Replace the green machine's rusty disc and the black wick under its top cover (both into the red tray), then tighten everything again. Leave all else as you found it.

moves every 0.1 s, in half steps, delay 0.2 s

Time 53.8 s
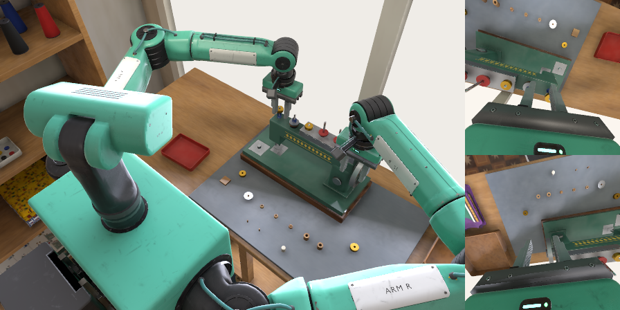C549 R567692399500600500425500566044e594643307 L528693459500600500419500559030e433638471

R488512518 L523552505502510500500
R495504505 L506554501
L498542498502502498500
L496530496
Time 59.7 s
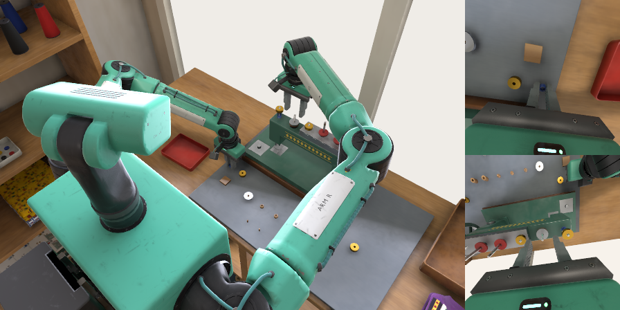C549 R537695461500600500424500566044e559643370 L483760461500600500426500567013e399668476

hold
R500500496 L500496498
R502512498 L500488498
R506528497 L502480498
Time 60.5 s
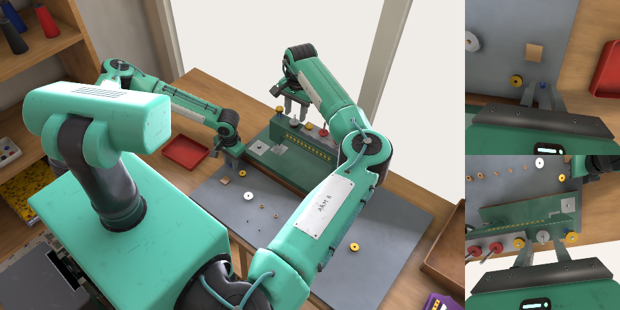C549 R538702461500600500425500566044e559645370 L483757461500600500426500567030e399667476

R500516498 L500498496
hold
hold
R500496496500500500460
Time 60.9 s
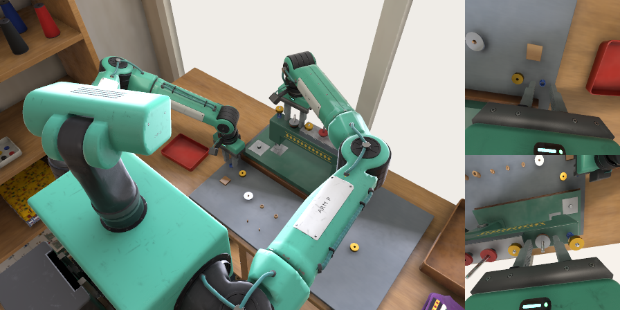C549 R538707461500600500425500566044e559649370 L483755461500600500426500567030e398665477

R500496496500500500460
R500498496500500500468
hold
hold
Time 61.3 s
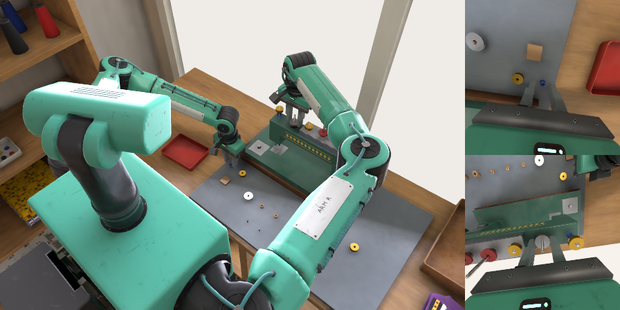C549 R538707461500600500425500566030e559649370 L483755461500600500426500567030e398665477

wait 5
L502496498
hold
hold
hold
R502494496
R502488496
R500480496
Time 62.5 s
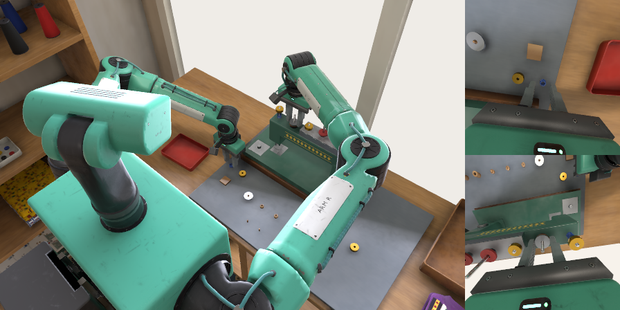C549 R538707461500600500425500566030e559649370 L483754461500600500426500567030e398665477

R500476496
R500480496
hold
R500496496
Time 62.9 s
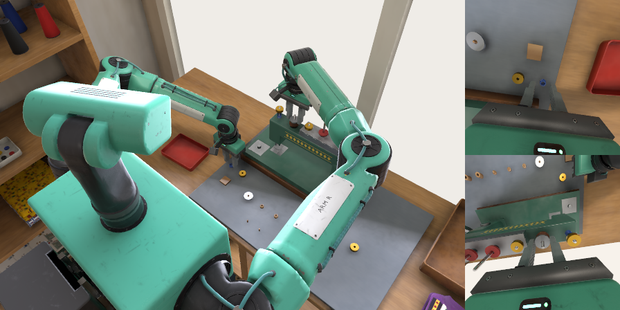C549 R538703461500600500425500566030e559647370 L483754461500600500426500567030e398665477

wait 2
R500492496 L502472498500500500514
R500486496 L502442498
R500478496 L502412498
R500472496 L500394496e484456502
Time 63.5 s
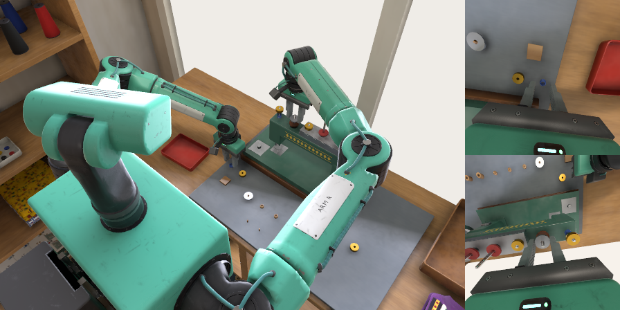C549 R538702461500600500425500566030e559646370 L484751461500600500426500567042e397663477

R500466496 L504382498e492446503
R501464492 L510380497e498450502
R509462473 L522386497e512454501
R520456449 L538388500e530452500
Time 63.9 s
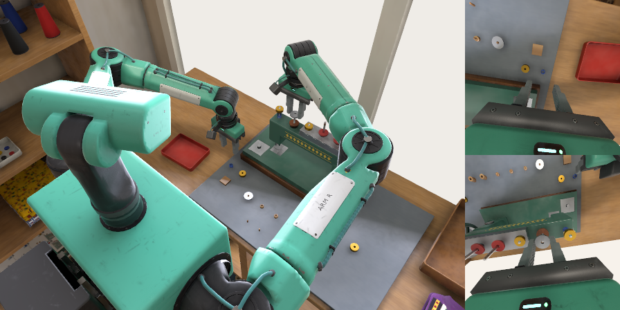C549 R538697461500600500425500566030e559643370 L484732461500600500426500567044e395655477

R533472420500502500500 L558402497e554460500
R541484401 L576410497e574462497
R541492390 L592426497
R540496391 L602442498
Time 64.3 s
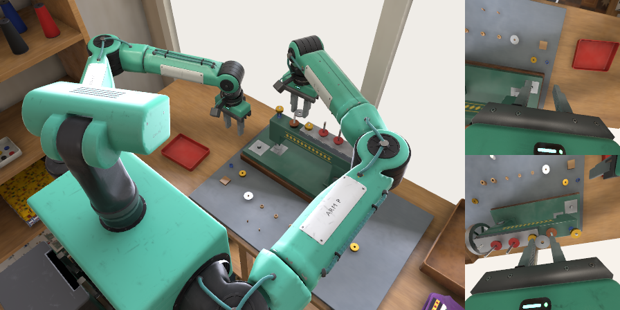C549 R541690452500600500425500566030e567640362 L491710461500600500426500567044e400646477

R538494393 L607458500
R538496393e553494405 L609466499
R540496393e547496404 L611470499
R538498397 L609472499
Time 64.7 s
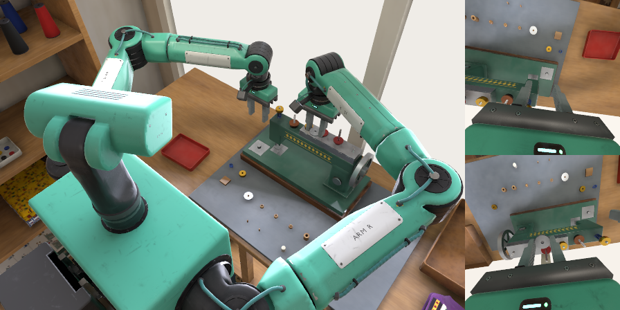C549 R549689430500600501425500566030e581639343 L511697461500600500426500567044e419640475

R527514422498502500500 L590492497
R515528454 L564516498
R504524481 L532536502
L506542503502498498500
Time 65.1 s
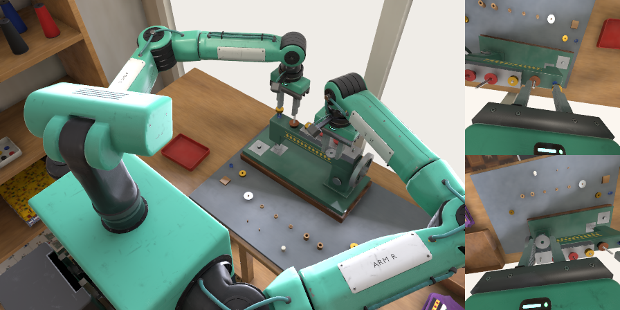C549 R557690410500600501425500566030e590639324 L533693461499600499426500567044e440638469

L496542500e504516500
L494542499
L498534496
R500498498 L498528498
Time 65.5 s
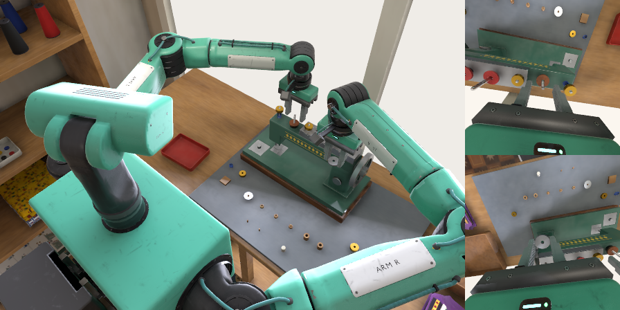C549 R558693408500600500426500567030e590641321 L538701461500600500425500566044e445642468

L498514500
L498506500
L498500498
L498500498500500500460
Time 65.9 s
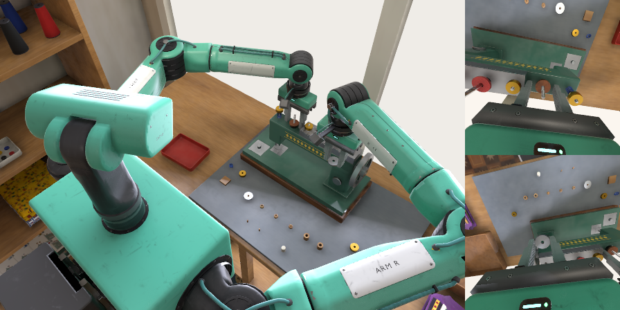C549 R558693408500600500426500567030e590641321 L538707461500600500425500566044e445645468

L498498498500500500460
L498498498500500500460
hold
hold
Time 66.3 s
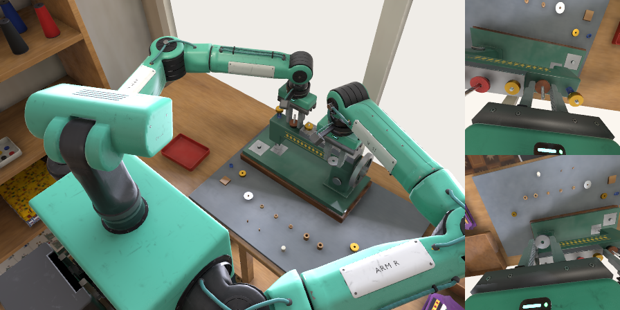C549 R558693408500600500426500567030e590641321 L538707461500600500425500566031e445645468

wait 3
R496498500 L496498500
hold
L496498498
hold
hold
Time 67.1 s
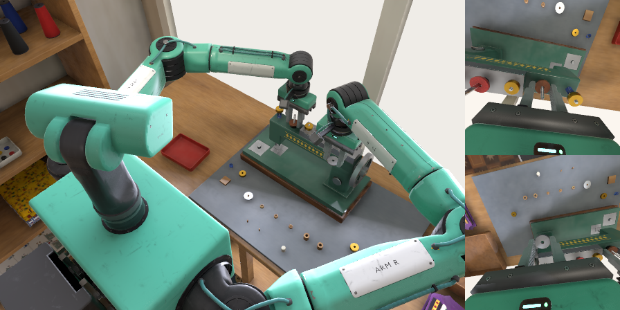C549 R558693408500600500426500567030e590641322 L538707461500600500425500566031e444645468

L498492498
L498486498
L498478498
L498472498
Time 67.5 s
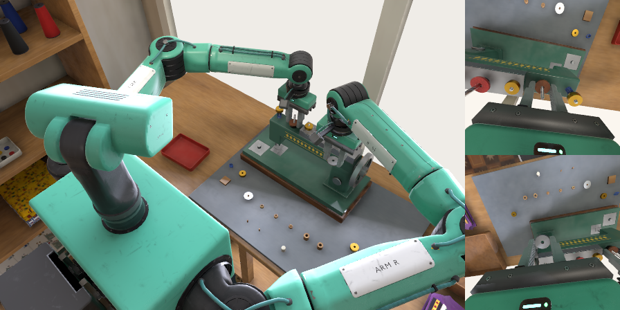C549 R558693408500600500426500567030e590641322 L537707461500600500425500566031e444645468

L498464500
L498460500
L498456498
L496454498
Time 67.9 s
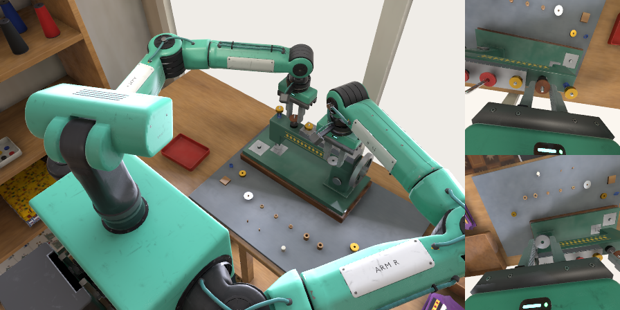C549 R558693408500600500426500567030e590641322 L537700461500600500425500566031e444642468

L488440499e496470498
L474432503e482464502
L442458507e453478516
L413502512e425506529
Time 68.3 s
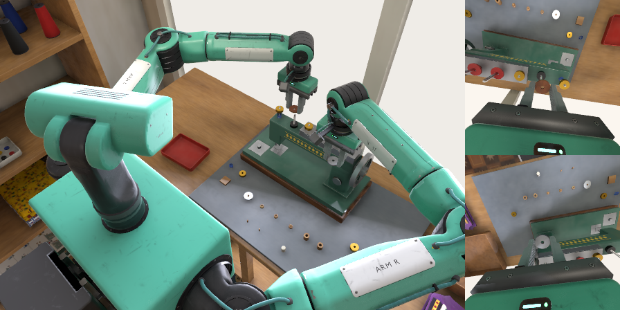C549 R558693408500600500426500567030e590641322 L536690462500600500425500566031e443638468

L399532518e411520533
L399542518e410522527
L401548514
L403546513
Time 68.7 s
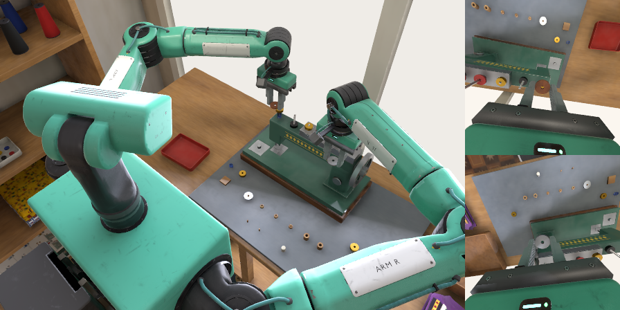C549 R557693408500600500426500567030e590641322 L519691465500600501425500566031e429637473

L403546513
L405546513
L403548513e410520503
L403546513
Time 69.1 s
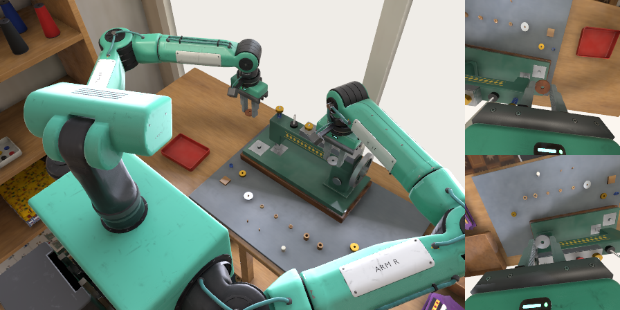C549 R558693408500600500426500567030e590641322 L499701468500600501425500566031e409642477

L405544513
L403546511
L405546513
L403546513
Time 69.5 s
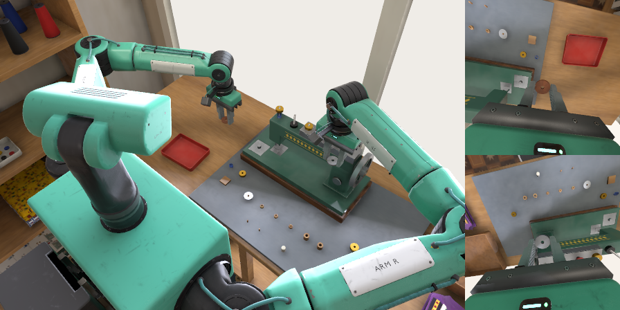C549 R557693408500600500426500567030e590641322 L479711471500600501425500566031e389646476

L403548513498502500500
L407548513
L413558512e428516472
L423568509e445514474
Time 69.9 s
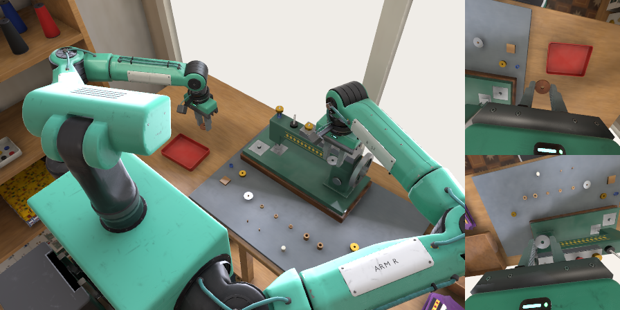C549 R557693408500600500426500567030e590641322 L457723475500600500426501567031e365653470

L438582507e466520482
L456590503e485520492
L474588501
L488574499
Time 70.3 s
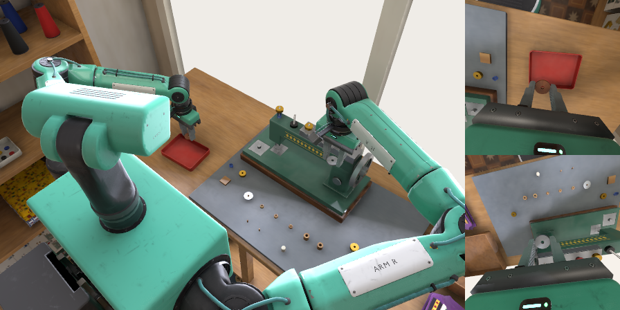C549 R557693408500600500426500567030e590641322 L445737477500600499426501567031e356655466

L498550498
L500528496
L500510496
L500504496
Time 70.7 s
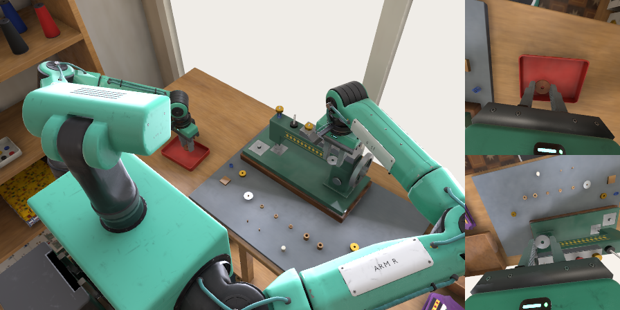C549 R557693409500600499425500567030e590641322 L442751478500600500426500567031e357659466

hold
hold
hold
hold
hold
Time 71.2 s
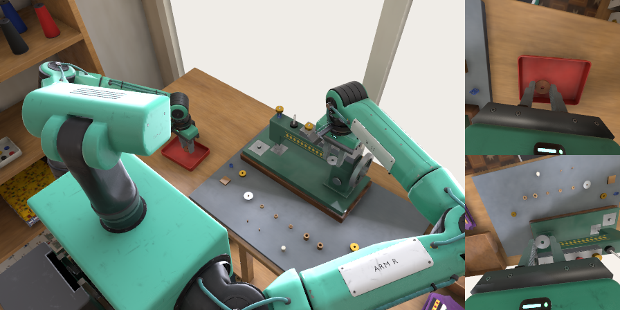C549 R557693408500600500426500567030e590641322 L442753478500600500426500567031e358660466

L504496496
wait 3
L500510500
L502522500
L502534500
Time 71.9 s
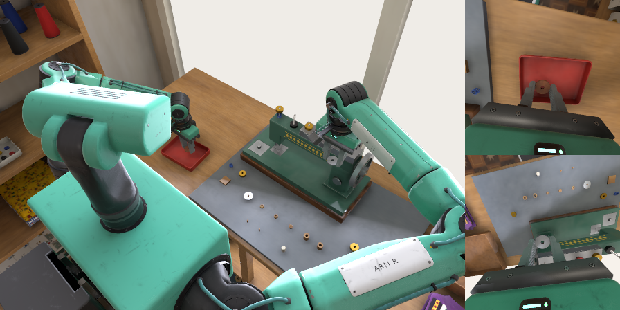C549 R557693408500600500426500567030e590641322 L443752478500600500426500567031e358660467

L500538498
L500534498502500500500
L500524496
L500514498
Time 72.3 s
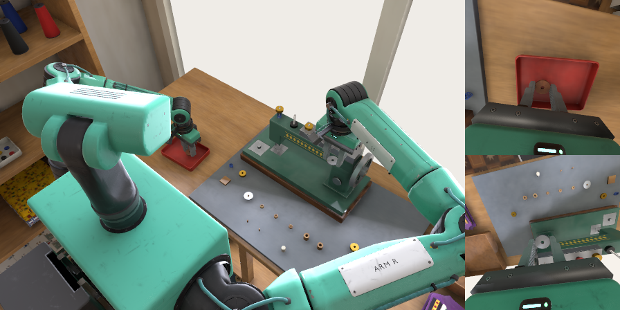C549 R557693408500600500426500567030e590641322 L443759478500600499426500567031e360662468

L500508498
hold
hold
L500502496500500502513
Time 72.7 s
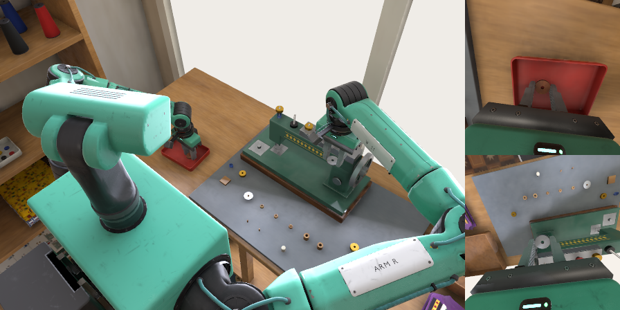C549 R557693408500600500426500567030e590641322 L443763478501600500426500567031e361664468

hold
hold
hold
L500498498
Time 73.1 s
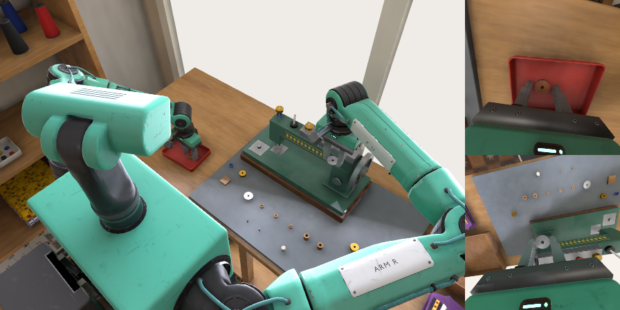C549 R557693408500600500426500567030e590641322 L443763478500600500425500567044e362664468

L500492498
L500482498500500500500
L500472496
L500464496e498484500
L500460498
L505450493
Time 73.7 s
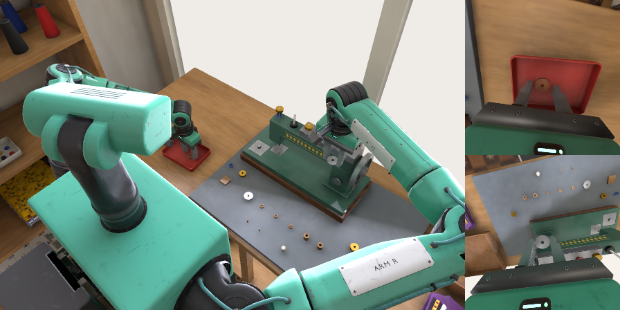C549 R557693408500600499426500567030e590641322 L443759478500600500426500567044e360662468

L516440482
L536442464
L558464443
L574484429
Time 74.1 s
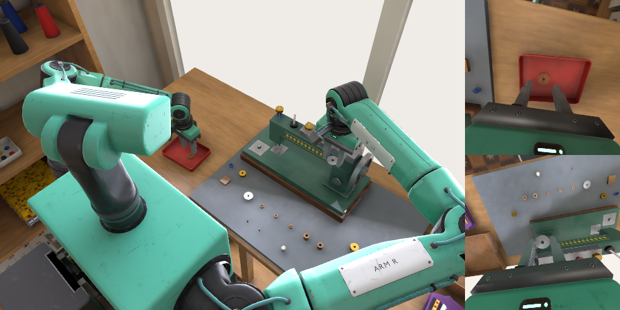C549 R557693408500600499426500567030e590641322 L444751477500600500426500567044e359659467

L579494422e588506532
L580496424e590506530
L579494422e596510525
L577496422e599514521
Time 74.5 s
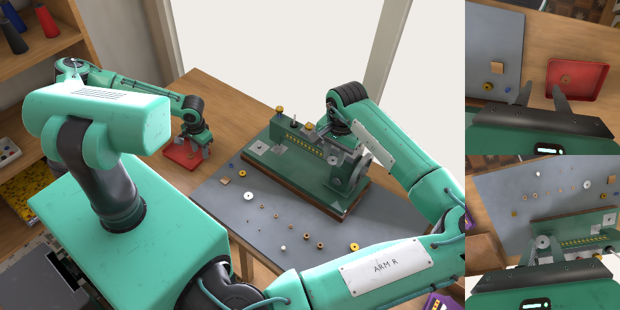C549 R557693408500600499426500567030e590641322 L458746464500600500426500567044e371660472

L579496422e607514516
L578496424e604512512
L578494424
L576496425
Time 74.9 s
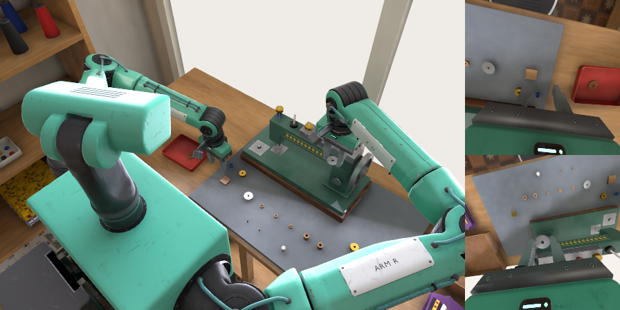C549 R557693408500600499426500567030e590641322 L474745448500600500425500567044e391662476

L578494424
L568506432e599514488
L550522450e573520487
L529532470e545524489
